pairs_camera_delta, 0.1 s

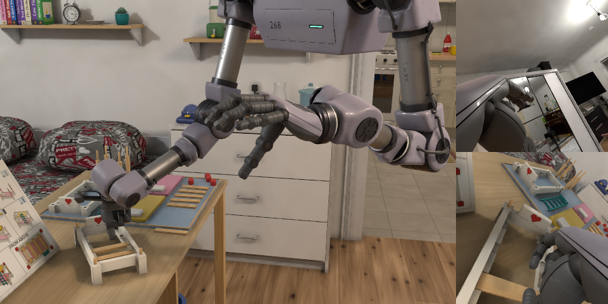R -316 234 1377, 6 98 20, -20 -18 96, 15, tips 15 25 108, 23 68 110, 5 43 74, -11 40 66, -27 37 59. L 2 -10 743, -78 61 -14, 43 68 59, 96, tips 15 12 123, 26 -105 124, 5 -106 125, -16 -106 122, -40 -102 103. Base. Camera 679, 0 -96 -28

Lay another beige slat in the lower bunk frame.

R: position x=+21 y=-23 z=+44 rotation rx=+0.7 ry=+4.7 rz=+1.2 grip=+1 thumb thumb_x=+0 thumb_y=+0 thumb_z=+0 index index_x=+0 index_y=+0 index_z=+0 middle middle_x=+0 middle_y=+0 middle_z=+0 ring ring_x=+0 ring_y=+0 ring_z=+0 little little_x=+0 little_y=+0 little_z=+0 | L: position x=+0 y=+0 z=+1 rotation rx=+0.1 ry=+0.0 rz=+0.0 | base forward=+0 left=+0 turn_left=+0.0
